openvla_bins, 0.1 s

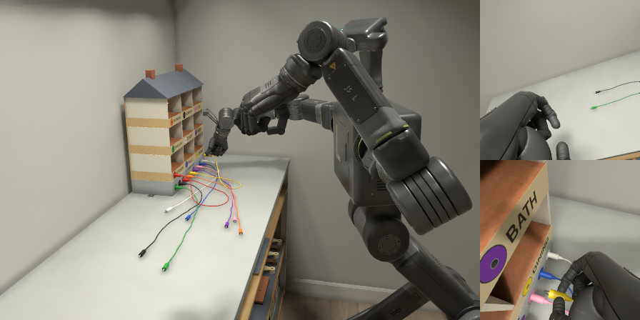R -148 -12 1832, -53 85 7, 22 6 97, 0, tips 18 36 106, 19 56 108, 6 45 62, -10 43 56, -22 42 51. L 43 -47 829, 1 83 56, 100 0 -2, 10, tips 17 -29 106, 18 -65 108, 6 -43 74, -10 -40 66, -21 -39 59. Base. Camera 602, -1 -95 -30

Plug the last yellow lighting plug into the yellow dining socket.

128 128 128 128 128 128 0 128 128 128 128 128 128 128 128 128 128 128 128 128 128 128 128 128 128 128 128 128 28 128 128 128 128 128 128 128 128 128 128 128 128 128 128 128 128 128 128
